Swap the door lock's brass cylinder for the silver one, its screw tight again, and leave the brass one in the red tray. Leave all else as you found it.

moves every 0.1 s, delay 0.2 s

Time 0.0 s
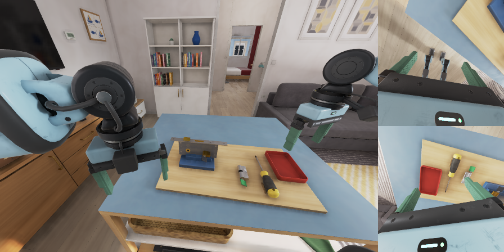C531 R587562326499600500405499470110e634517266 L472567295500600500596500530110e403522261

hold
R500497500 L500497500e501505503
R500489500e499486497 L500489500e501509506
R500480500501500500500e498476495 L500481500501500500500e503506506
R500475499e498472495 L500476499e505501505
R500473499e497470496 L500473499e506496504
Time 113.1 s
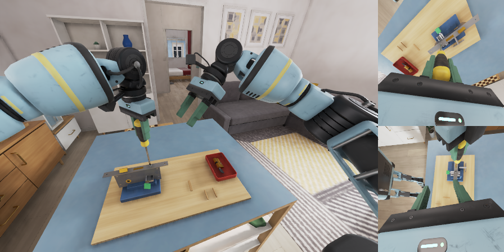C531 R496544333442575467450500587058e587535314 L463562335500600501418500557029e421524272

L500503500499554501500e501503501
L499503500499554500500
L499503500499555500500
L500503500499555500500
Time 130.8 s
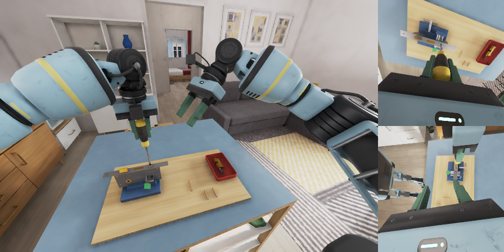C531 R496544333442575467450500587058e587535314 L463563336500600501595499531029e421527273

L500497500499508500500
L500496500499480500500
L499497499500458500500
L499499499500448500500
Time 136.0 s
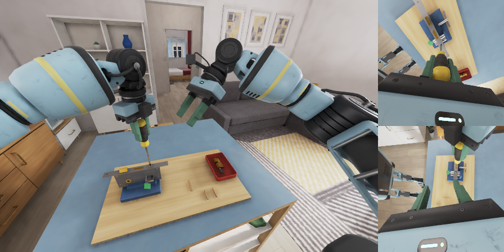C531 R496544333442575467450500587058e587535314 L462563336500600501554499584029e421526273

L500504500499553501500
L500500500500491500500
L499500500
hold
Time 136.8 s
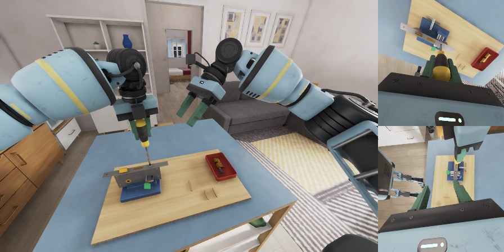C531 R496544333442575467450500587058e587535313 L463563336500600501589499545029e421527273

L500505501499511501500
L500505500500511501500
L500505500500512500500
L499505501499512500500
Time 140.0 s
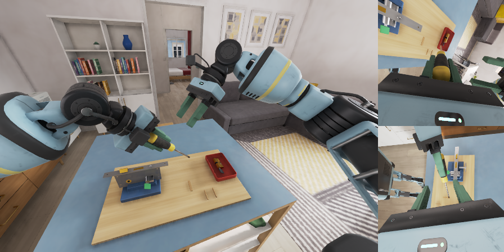C531 R495545333442575467450500587058e587535314 L483564327557573537565432534029e393546262

R480526488 L501501500500500499500
R478528488
R479526488
R484521491
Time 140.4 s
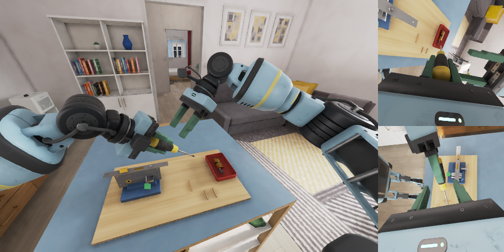C531 R489554330442575467450500587058e585539315 L484565326562568540559427533029e391550261

R489515493500500500460
R494508497500500500460
R498502499500500500460
R500500500500500500460
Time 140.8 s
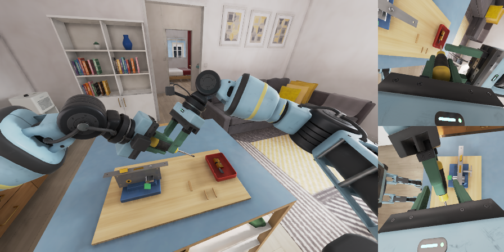C531 R482563325442575467450500587056e582543316 L484565326562568540559427534029e391550261

hold
hold
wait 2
L501500499500500500531
hold
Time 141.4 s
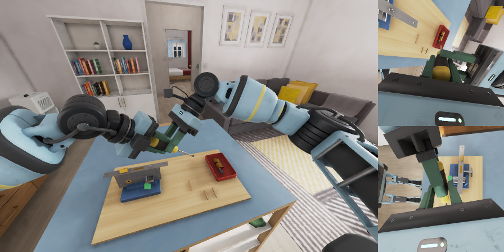C531 R481564325443575467450500587033e582544316 L484565326562568540559427534029e391550261

hold
hold
hold
hold
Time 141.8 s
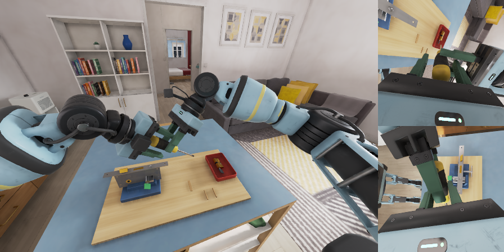C531 R481564325443575467450500587033e582544316 L484565326562568540559427534060e391550261

R504503502
R510509505
R518518510 L500500500
R526526515
R528529514502496499500
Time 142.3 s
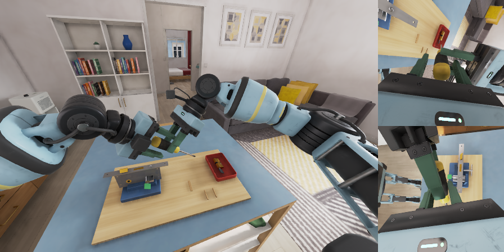C531 R482565326443575467450500587033e584545316 L484565326562568540559427534060e391550261

R524525508505491498500e511506497
R518520502507487497500
R514516499508485496500
R512514498509484496500 L497497498
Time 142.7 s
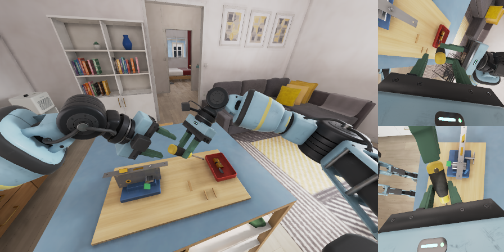C531 R493576331444576466446498584033e590550314 L484565326562568540559427534060e391550260

R512514498509484496500 L491493494
R512514498508484496500 L484488488
R512514499508484496500 L478484484
R512513499508484496500 L478484484e483491483
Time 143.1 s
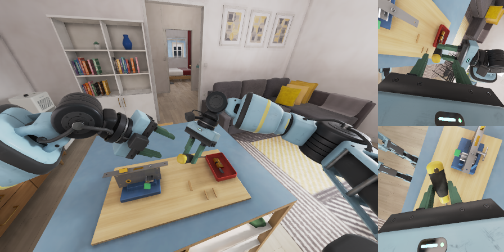C531 R500583331458584466427491567033e590551314 L483563324562568540559427534060e389549259

R512513499508484496500 L483487488
R512513499509484496500 L490492492
R512514499509484496500 L496497497
R512514500508484496500
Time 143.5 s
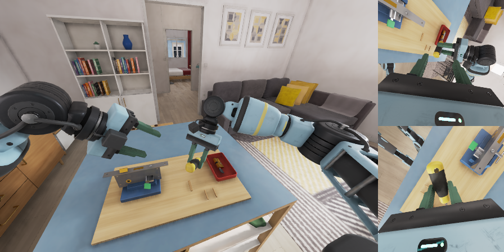C531 R505589330471590468412488546033e590551314 L474557318562568540559427534060e383546253

R512513500508485496500e501497500
R511512500508485496500
R511512500509484496500
R511513500509484496500
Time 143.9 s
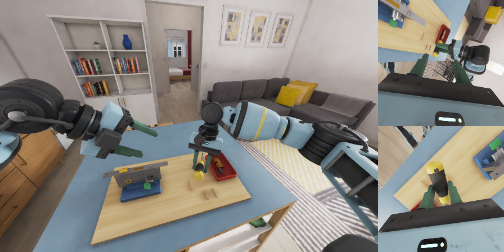C531 R510596330483595474403489522033e590551314 L473556317561568540559427534060e382546252

R512513500508484496500 L500500500
R511513500508485497500
R511515500508485497500
R509521500507487497500
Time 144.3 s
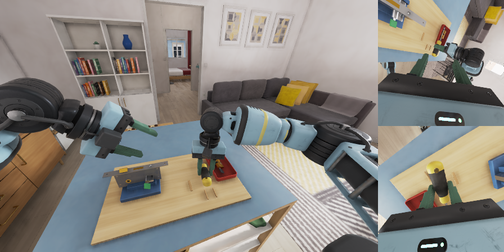C531 R515601330493598483400493500033e591551313 L473556317562568540559427534060e382546252

R507527500505490497500
R504529500503494498500
R502524500e501507499
R500516500501499500500
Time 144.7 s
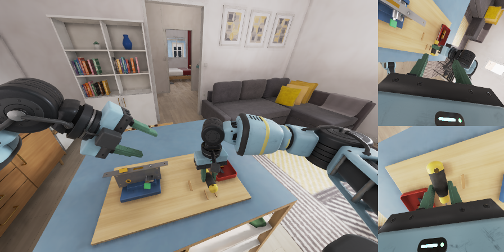C531 R519609330500600494402499478033e593554313 L473556317562568540559427534060e382546252

hold
R500501500
hold
hold
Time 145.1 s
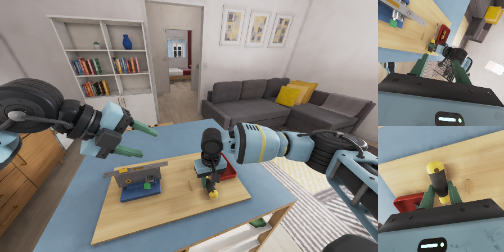C531 R520618330501600496403500474033e593557313 L473556317561568540559427534060e382546252

hold
R500503499500501500500
R500507498501502500500
R500508498501502500500
R500507498501502501500
R500504499
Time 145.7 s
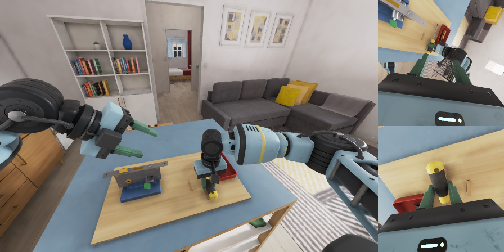C531 R520619330501600496403500475033e593558312 L473556317562568540559427534060e382546252

R500501499500501500519
R500500500
hold
hold
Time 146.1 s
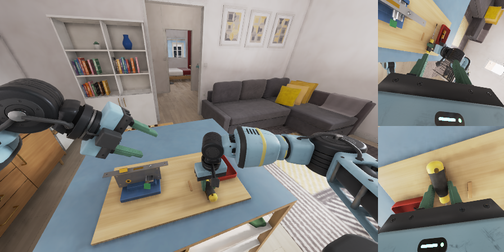C531 R520621329501600497402500478038e594559312 L473556317561568540559427534060e382546252

hold
hold
R500492500
R500483500
R501472500
